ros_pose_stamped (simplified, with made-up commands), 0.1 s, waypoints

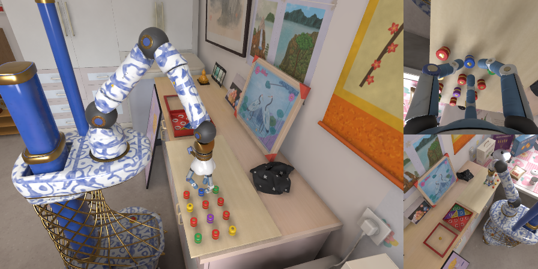R 403 -224 56, 0 0 -100, 99 -16 0, 32, tips 0 -24 146, 21 12 146, -21 12 147. Base. Camera 223 -821 723, 22 79 -56, 97 -25 4
pose: {position: {x: 0.4034, y: -0.2237, z: 0.0559}, orientation: {x: 0.763, y: 0.647, z: 0.001, w: 0.003}}
gripper: {position: 0.0318}
thumb: {thumb_x: 0.0000, thumb_y: -0.0237, thumb_z: 0.1463}
index: {index_x: 0.0207, index_y: 0.0120, index_z: 0.1464}
middle: {middle_x: -0.0208, middle_y: 0.0122, middle_z: 0.1468}
base: {forward: 0.0000, left: 0.0000, turn_left: 0.000}

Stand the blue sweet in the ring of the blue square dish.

pose: {position: {x: 0.4009, y: -0.2236, z: 0.0391}, orientation: {x: 0.763, y: 0.647, z: 0.001, w: 0.003}}
gripper: {position: 0.0323}
thumb: {thumb_x: 0.0000, thumb_y: -0.0244, thumb_z: 0.1472}
index: {index_x: 0.0206, index_y: 0.0121, index_z: 0.1465}
middle: {middle_x: -0.0214, middle_y: 0.0125, middle_z: 0.1460}
base: {forward: 0.0005, left: 0.0001, turn_left: -0.001}
